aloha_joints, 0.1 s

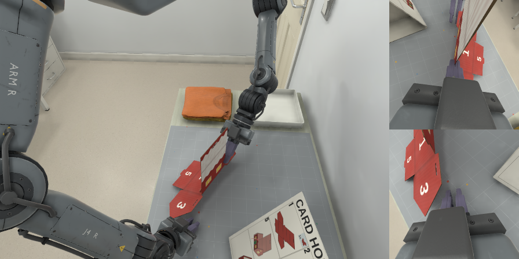R joints 23 48 -91 68 -15 27 11, 249 -236 31, 2 72 -69, 100 -3 0, 13. L joints 18 34 -79 91 -24 -9 15, 235 -18 112, -2 -72 -69, -100 2 0, 1. Torso joints 653. Base. Camera 452 -460 781, -41 54 -73, 82 57 -4
[0.313, 0.595, -1.381, 1.588, -0.426, -0.153, 0.257, 0.01, 0.399, 0.845, -1.596, 1.195, -0.256, 0.473, 0.194, 0.13, 0.653, 0.000, 0.000, 0.000]

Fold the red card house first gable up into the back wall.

[0.334, 0.560, -1.406, 1.495, -0.411, -0.100, 0.244, 0.00, 0.397, 0.842, -1.595, 1.201, -0.255, 0.465, 0.195, 0.13, 0.653, 0.000, 0.000, 0.000]
